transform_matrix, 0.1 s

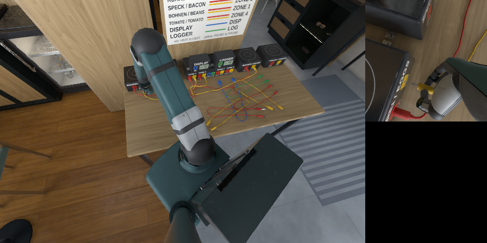R 649 -82 828, 68 35 -65, -43 -54 -73, 2, tips 18 35 106, 18 58 108, 7 45 62. Base. Head -41 62. Camera -12 131 1579, 35 -31 -88, -66 -75 0
matrix: 0.601 -0.426 0.676 0.649 -0.770 -0.537 0.345 -0.082 0.216 -0.728 -0.651 0.828; gripper: 0.002; thumb: 0.018 0.035 0.106; index: 0.018 0.058 0.108; middle: 0.007 0.045 0.062
base: 0.000 0.000 0.000
head: -0.722 1.083

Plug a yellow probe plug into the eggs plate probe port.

matrix: 0.602 -0.403 0.690 0.659 -0.762 -0.548 0.344 -0.088 0.239 -0.733 -0.637 0.828; gripper: 0.000; thumb: 0.019 0.043 0.102; index: 0.020 0.050 0.104; middle: 0.007 0.046 0.062
head: -0.721 1.083
